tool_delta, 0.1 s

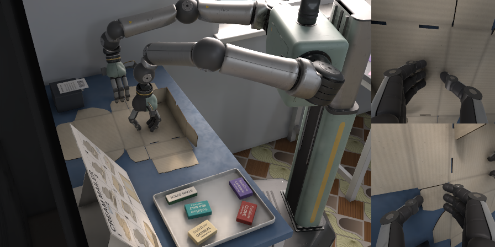R -256 992 1416, 15 92 -37, 33 -40 -86, 39, tips 0 -29 144, 23 27 146, 0 28 147, -23 28 147. L -142 999 1236, -4 100 -1, -94 -4 -34, 27, tips 0 23 145, 23 -22 146, 0 -22 146, -23 -21 146. Base. Camera 1820, 1 62 78, 100 -1 0

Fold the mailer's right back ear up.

R500508506500500500501t500499500i500500500m500500500r500500500 L500501508499500500501t500500501i500501500m500499501r500497501 B500500500
